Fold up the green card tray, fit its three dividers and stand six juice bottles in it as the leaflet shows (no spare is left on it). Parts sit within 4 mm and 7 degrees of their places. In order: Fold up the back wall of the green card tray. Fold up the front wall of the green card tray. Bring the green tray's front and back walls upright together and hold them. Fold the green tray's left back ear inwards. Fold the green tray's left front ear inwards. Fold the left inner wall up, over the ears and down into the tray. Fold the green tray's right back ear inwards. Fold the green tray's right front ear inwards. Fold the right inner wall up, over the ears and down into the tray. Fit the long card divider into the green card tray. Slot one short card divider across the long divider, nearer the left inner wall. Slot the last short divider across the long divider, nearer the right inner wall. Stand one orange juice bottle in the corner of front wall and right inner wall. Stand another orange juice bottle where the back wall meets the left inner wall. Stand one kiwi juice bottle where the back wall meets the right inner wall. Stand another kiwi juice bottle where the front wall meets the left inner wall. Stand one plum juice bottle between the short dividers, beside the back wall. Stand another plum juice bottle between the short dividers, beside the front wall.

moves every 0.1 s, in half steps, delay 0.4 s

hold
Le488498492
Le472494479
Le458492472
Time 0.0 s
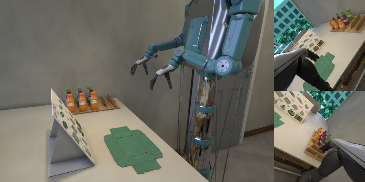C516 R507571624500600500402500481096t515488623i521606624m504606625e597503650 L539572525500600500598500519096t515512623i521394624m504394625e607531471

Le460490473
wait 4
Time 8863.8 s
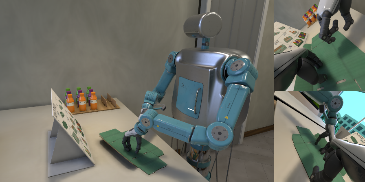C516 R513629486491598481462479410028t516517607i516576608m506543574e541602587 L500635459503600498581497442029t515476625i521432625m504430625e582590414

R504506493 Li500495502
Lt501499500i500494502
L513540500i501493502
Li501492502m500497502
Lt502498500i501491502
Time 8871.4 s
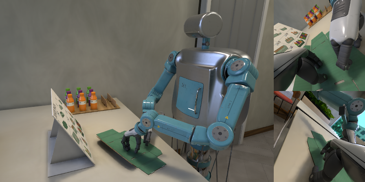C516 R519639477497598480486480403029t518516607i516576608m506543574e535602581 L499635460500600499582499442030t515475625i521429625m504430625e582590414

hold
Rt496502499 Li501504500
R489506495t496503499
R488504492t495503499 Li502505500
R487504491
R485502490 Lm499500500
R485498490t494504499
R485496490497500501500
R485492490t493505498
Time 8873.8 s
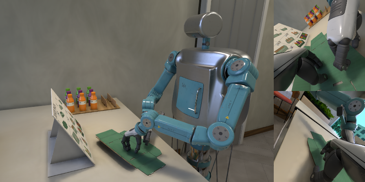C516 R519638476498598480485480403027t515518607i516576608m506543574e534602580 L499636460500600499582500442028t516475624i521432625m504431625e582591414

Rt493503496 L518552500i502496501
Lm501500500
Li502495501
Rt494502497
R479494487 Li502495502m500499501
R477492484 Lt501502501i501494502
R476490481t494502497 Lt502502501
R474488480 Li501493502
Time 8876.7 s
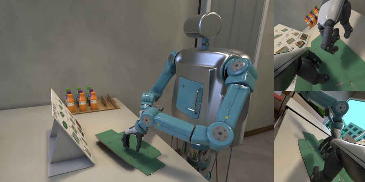C516 R513629483493597476474475407028t516517607i516576608m506543574e535600586 L499632460500600499582499442039t519479625i522420627m503429626e582590414

R482518527488524505500 L468476470499498497500
R487522518493518505500 L457482461i500501500
R491522509496512504500 L452490458
R496516504496506503500 L459500466
R498510504 L477508479
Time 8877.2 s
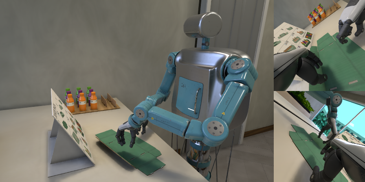C516 R508633491481592467453462420028t516517607i516576608m506543574e551602594 L492624454504600498583496444031t515476624i521430625m504430625e576585413

R499504502 L491506491
hold
Rt501499500
L500502500
hold
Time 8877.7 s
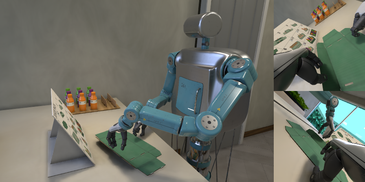C516 R506636493477591465449458425027t516517607i516576608m506543574e559603594 L483623446504600498583496445031t515476625i521431625m504430625e569580414

hold
hold
R503502499 L500502500
hold
Rt500499500
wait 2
L500506500
L500512500
L498514499
L496514496
L492512494
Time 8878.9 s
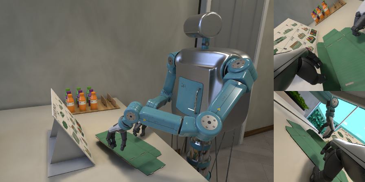C516 R506637493477591465449458425028t516517607i516576608m506543574e559604594 L483623446503600498583496445031t515476625i521431625m504430625e569580414

L492512494
hold
Lm500501500
hold
Lm499500500
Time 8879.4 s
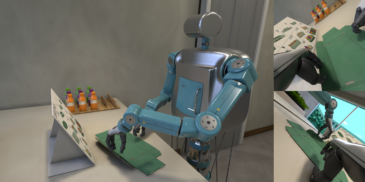C516 R506637493477591465449458425028t516517607i516576608m506543574e559604594 L482626445503600498583496445031t515476625i521431625m504430625e569580415

hold
L499504497
L496510496
L496512496
hold
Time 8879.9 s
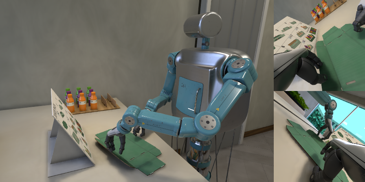C516 R506637493477591465449458425028t516517607i516576608m506543574e559604594 L482627444503600498583496445030t515476625i521431625m504431625e568580415

L498502499m501500500
hold
hold
hold
hold
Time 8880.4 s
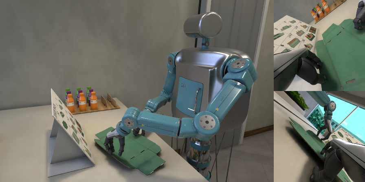C516 R506637493477591465449458425028t516517607i516576608m506543574e559604594 L481629444503600498583496445030t515476625i521431625m504431625e568580416

R492500494
R482500487
R479500480
R477500479
R479500480499500502500
R481498484t500501500
R487498489
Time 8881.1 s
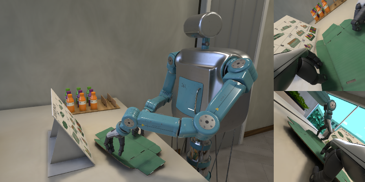C516 R504637491477591465448458425029t516516607i516576608m506543574e557604593 L481628444503600498583496445030t515476625i521431625m504431625e568580416

hold
hold
Lm499499501
hold
L504494502
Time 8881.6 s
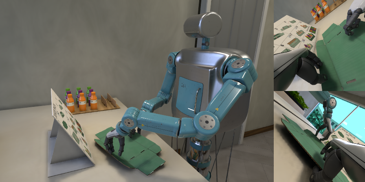C516 R500636487476591465449458425028t516517607i516576608m506543574e553605588 L481629444503600498583496445030t515476625i521431625m504431625e568580416

L510480507
L515472514
Rt500500499 L521472520
L534484526m501501499
L550500534
Rt500499500 L555516537
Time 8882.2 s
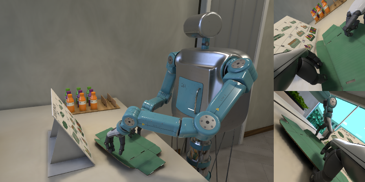C516 R500636487476591465449458425028t516517607i516576608m506543574e553605588 L481628444503600498583496445031t515476625i521431625m503430626e569580415

L553528533
L546534528
L540536522
L528534516
L513530509
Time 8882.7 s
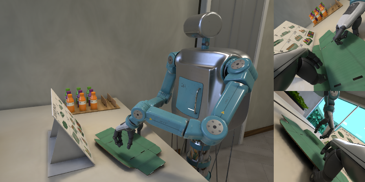C516 R500636487476591465449458425027t516518606i516576608m506543574e553605588 L492624451503600498583496445030t515476625i521431625m504431625e575584412

L504526502
L500526500
L501530498
L504536497
Rt499501499 L504534496497500496500i500497501
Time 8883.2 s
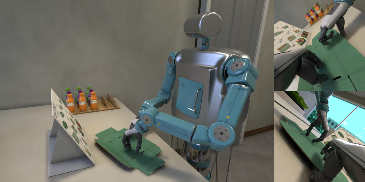C516 R500636487476591465449458425028t516517607i516576608m506543574e553605588 L501633457503600498583496445030t515476625i521431625m504431625e583590413

L504532496i500496501m500499501
Li500495502
Lt500498499m499498501
Lt500497500i500493502
R498498499501502498500t500502498 Li500492502m499496502
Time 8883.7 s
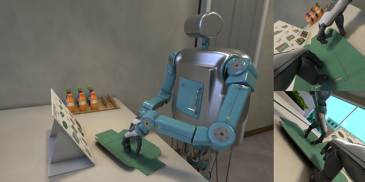C516 R500636487476591465449457425029t516516607i516576608m506543574e553605588 L500636457502600499583498445029t515477625i521434624m504432625e583590414

R495492497504504496500 Lt500496500i500491502
R491484496510508494500 Li500490502
R483474489513512491500 Lt500496499m500496502
R474472480518516487500t500501498 Li500489502
R464474473519516485500 Lt500495499i500489502m500495502
R460478469516514486500t500501498 Li500488502
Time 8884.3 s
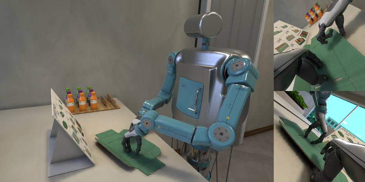C516 R500636487477591466447459426028t516517607i516576608m506543574e553605587 L500636457502600499583498445029t515477625i521434625m504432625e583590414

R462484470512510490500 Li500487502
R467490472507506495500 Lt500499500
R478494482 Lt500501500i500487502m500495502
Li500487502
R493502496501500498500 Lt500502500i500486502
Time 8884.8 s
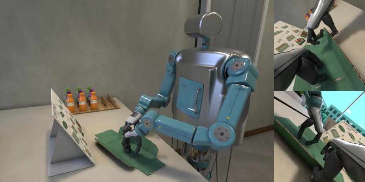C516 R495631484482596480436473428028t516517606i516576608m506543574e547607574 L500636457501600499583499445026t515474624i521434625m504432625e583591414

Lt500503500m501495502
hold
Li500486502
Rt500499500 Li500485502
Rt500498502i500504502m500501502
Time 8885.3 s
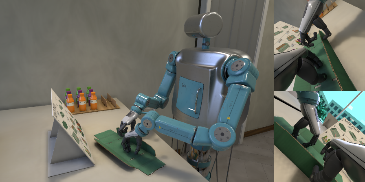C516 R490629480485598485432479429028t516517606i516576608m506543574e543607568 L500636457501600499583499445027t515474624i521432625m504431625e583591414

Rt501487511i500518506m499507517 Lt500500501
Rt501472513i502533505m498534538
Rt499459505i504542499m498564537 Li500485503
Rt497462492i505536493m499577517 Lm500497502
Rt499474487m500554499 Li500484502
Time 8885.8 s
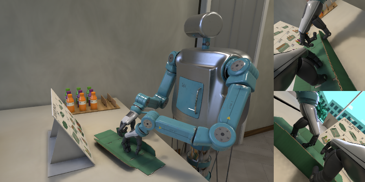C516 R490629480486598485432479429029t517516607i516577608m506544575e543607567 L500636457501600499583499445030t515476624i521432625m504430625e584591414

Rt497486488i502509496 Lm500497502
Rt499492491m500511495 Li501483502
Rt499496494 Lm500498502
R487496489t500498496
R474488476500498500500 Li501482502m499498502
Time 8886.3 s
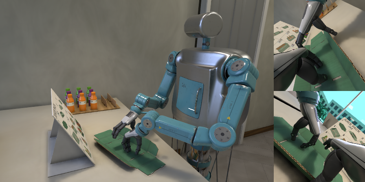C516 R490629480486598485432479429096t515467610i521628607m504623612e543607567 L500635457501600499583499445030t515476625i521432626m504430626e583591414

R461486462504496497500t501499498e445480468 Li501482501
R455492455509496491500t502499498e420466464
R452500458513498487500e413456459 Li501481501
R453506461516498486500e425452453 Lm499498501
R462514472520500483500t502499499e437454457
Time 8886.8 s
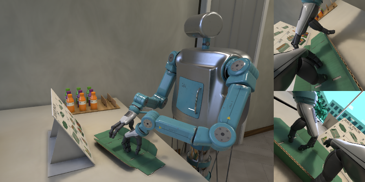C516 R487628477486598485433479429096t513463605i521630607m504630608e541606565 L500635457500600499583499445030t515476625i521432626m504430626e584591413

R471520486521500479500t502499499e452458458 Li501484501
R479524496521500479500
R487520500518500482500t501500500 Lt500500499i501485501m500499501
R500514509510500489500
R515504519501500498500t499500500
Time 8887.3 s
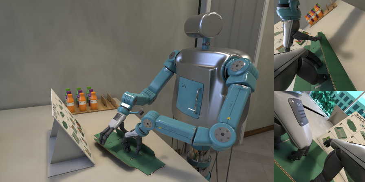C516 R477628468499600499432499426096t515463605i521630607m504630608e521595554 L500635457500600499583499444031t515476625i521429626m504430626e584591413

R527506527500500500500t498501501 Li501486501
R532512525504500496500
R532520521509498491500 Lt500500501i501486502
R526524515511498492500t498501501i500496503
R519532512508500493500t499501501i502492506 Li501487502
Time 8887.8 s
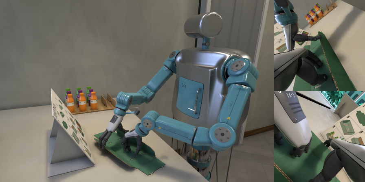C516 R478630471509599510433513427096t517462605i521631606m504630608e517591549 L500636457500600499583499444031t515476624i521429625m504430625e584591414

R510536507t499501502i502491508 Lm500499501
R503534504i501492506
Rt501502503i501494505
hold
Rt501503503 Lt500501500i501488502m500500501
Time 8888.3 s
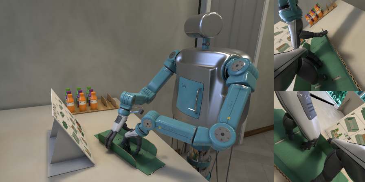C516 R484632475514598515434520428096t514463604i520633604m504631608e519593551 L500635457500600499583499444030t515475625i521429625m504430625e583591414

R501530503
R501530503499500502500t501503504i500497503
Rt502504504i500498502 Li501488502
Rt502504505
Li501489502
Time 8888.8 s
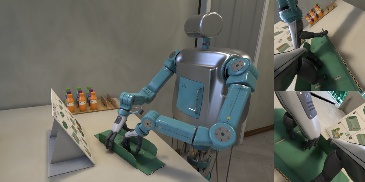C516 R485633475515598516434522428096t514462604i522628608m504631608e519593551 L500635457500600499583499445030t515475625i521430626m504430626e583591414

R499530502499500502500t502505505 Li501489501
R496534498504500497500i500498501
R493536496508500493500 Lm500500499
R492536494508502493500i500499501
R494536495505502494500
